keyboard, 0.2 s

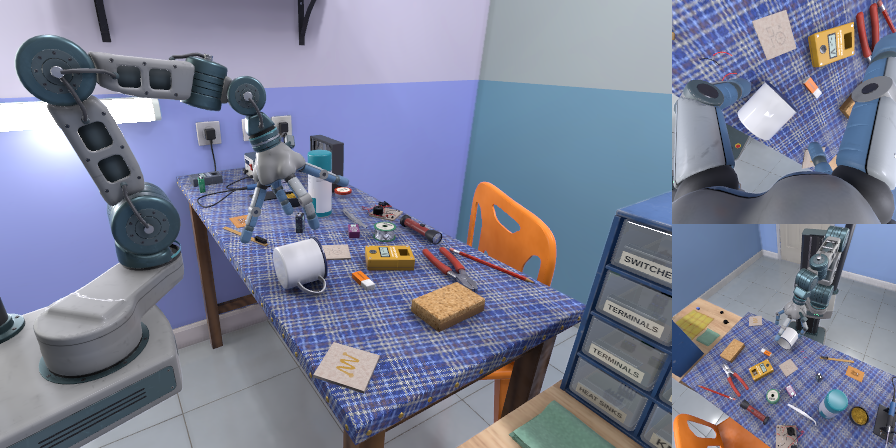R -76 319 773, 36 93 4, 47 -14 -87, 116, tips 0 -68 157, 124 0 138, 0 67 158, -124 0 138. Camera 1348, 0 40 92, 100 -1 0

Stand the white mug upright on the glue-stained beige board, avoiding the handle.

-
